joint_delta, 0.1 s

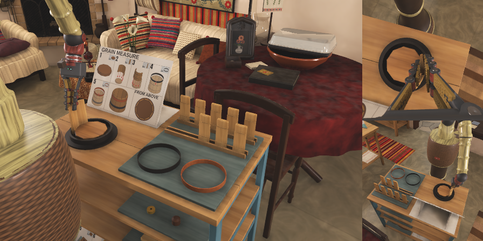R joints -29 43 28 77 5 56 6, 486 271 133, -38 -13 -91, -33 94 0, 9. Torso joints 406. Base. Camera -274 -741 766, 72 46 -51, 53 -85 -1

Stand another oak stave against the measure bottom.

R499502501499500499501515 B500500500
